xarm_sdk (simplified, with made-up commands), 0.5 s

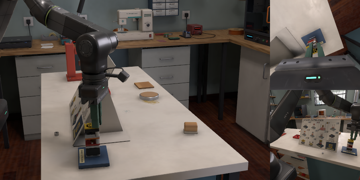R 535 -438 126, 0 0 -100, -35 -94 0, 15. Base. Camera 504 -1413 519, 14 95 -29, 99 -15 -2
arm.set_servo_cartesian([534.6, -437.9, 126.0, 179.9, 0.1, -20.4])
arm.set_gripper_position(114)
base.move(0.0, 0.0, 0.0)

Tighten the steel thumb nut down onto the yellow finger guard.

arm.set_servo_cartesian([534.5, -438.2, 125.9, 179.7, -0.3, -5.3])
arm.set_gripper_position(230)
base.move(-0.1, -0.2, 0.0)
